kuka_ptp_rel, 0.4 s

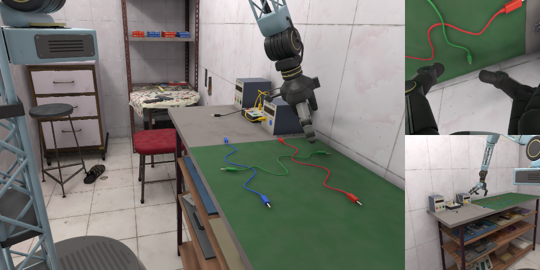R joints 37 55 1 98 -49 4 -24, 699 -480 941, 31 -28 -91, 80 60 9, 62, tips 0 -65 176, 30 125 157, 0 21 160, -30 124 157. Torso joints 687. Camera -100 -922 1242, 58 72 -37, 78 -62 2

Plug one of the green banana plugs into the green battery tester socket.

PTP_REL {A1 -0.68, A2 5.50, A3 -3.22, A4 -5.09, A5 -3.25, A6 -7.64, A7 -3.57}
GRIP(60.3)
SET_thumb({thumb_x 0.0, thumb_y 2.1, thumb_z 0.6})
